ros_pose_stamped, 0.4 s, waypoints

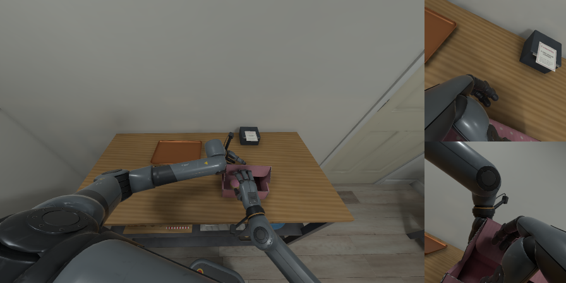R 458 16 131, 65 43 -63, 63 16 76, 58, tips 17 9 123, 27 83 125, 6 84 125, -17 90 118. L 593 31 106, 17 -80 -58, -54 -57 62, 70, tips 18 -4 123, 27 -90 125, 6 -90 124, -16 -86 121. Base. Head 18 45. Camera 128 24 696, 67 21 -71, 30 -95 0
right_pose: {position: {x: 0.4583, y: 0.0164, z: 0.1305}, orientation: {x: 0.509, y: 0.745, z: 0.399, w: 0.162}}
right_gripper: {position: 0.0579}
right_thumb: {thumb_x: 0.0167, thumb_y: 0.0094, thumb_z: 0.1234}
right_index: {index_x: 0.0269, index_y: 0.0834, index_z: 0.1249}
right_middle: {middle_x: 0.0056, middle_y: 0.0843, middle_z: 0.1247}
right_ring: {ring_x: -0.0165, ring_y: 0.0900, ring_z: 0.1176}
left_pose: {position: {x: 0.5930, y: 0.0307, z: 0.1063}, orientation: {x: 0.862, y: -0.217, z: 0.204, w: 0.411}}
left_gripper: {position: 0.0695}
left_thumb: {thumb_x: 0.0180, thumb_y: -0.0038, thumb_z: 0.1232}
left_index: {index_x: 0.0275, index_y: -0.0898, index_z: 0.1246}
left_middle: {middle_x: 0.0056, middle_y: -0.0898, middle_z: 0.1245}
left_ring: {ring_x: -0.0161, ring_y: -0.0864, ring_z: 0.1209}
base: {forward: 0.0000, left: 0.0000, turn_left: 0.000}
head: {pan: 0.306, tilt: 0.785}

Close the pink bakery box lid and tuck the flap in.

right_pose: {position: {x: 0.4451, y: 0.0150, z: 0.1127}, orientation: {x: 0.540, y: 0.765, z: 0.336, w: 0.102}}
right_thumb: {thumb_x: 0.0170, thumb_y: 0.0091, thumb_z: 0.1237}
right_index: {index_x: 0.0271, index_y: 0.0841, index_z: 0.1248}
right_middle: {middle_x: 0.0056, middle_y: 0.0842, middle_z: 0.1248}
right_ring: {ring_x: -0.0164, ring_y: 0.0880, ring_z: 0.1209}
left_pose: {position: {x: 0.5843, y: 0.0297, z: 0.0999}, orientation: {x: 0.843, y: -0.279, z: 0.231, w: 0.397}}
left_gripper: {position: 0.0702}
left_thumb: {thumb_x: 0.0140, thumb_y: -0.0036, thumb_z: 0.1232}
left_index: {index_x: 0.0274, index_y: -0.0902, index_z: 0.1243}
left_middle: {middle_x: 0.0056, middle_y: -0.0899, middle_z: 0.1245}
left_ring: {ring_x: -0.0162, ring_y: -0.0893, ring_z: 0.1209}
